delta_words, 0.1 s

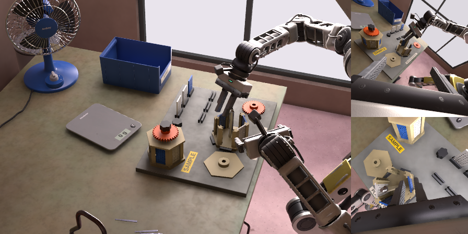R 147 1196 1515, -37 87 -33, -66 0 75, 23. L 218 1020 1185, -7 50 87, 96 -21 20, 110. Base. Camera 2006, 0 63 78, 100 1 0

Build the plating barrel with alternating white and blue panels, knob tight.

R left 28 up 13 away 19 ccw 6 B500500500
